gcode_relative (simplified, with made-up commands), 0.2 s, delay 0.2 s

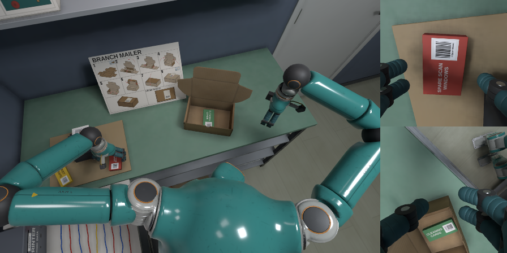R 392 -169 265, -1 0 -100, -94 34 0, 31, tips 0 -24 145, 12 23 147, -12 24 147. L 216 468 66, 0 0 -100, -25 97 0, 72, tips 0 44 145, 12 -46 147, -12 -44 146. Base. Camera -42 102 959, 46 4 -89, 11 -99 1

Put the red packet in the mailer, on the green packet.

T1 G91 G1 X0.0 Y0.0 Z0.0 A0.0 B0.0 C0.0 S30.5
T2 G91 G1 X-0.3 Y-0.4 Z-9.8 A0.0 B0.0 C0.0 S65.4
T2 M100 (thumb) 0.0 3.7 0.4
T2 M100 (index) 0.0 -3.1 0.5
T2 M100 (middle) 0.0 -3.0 0.4
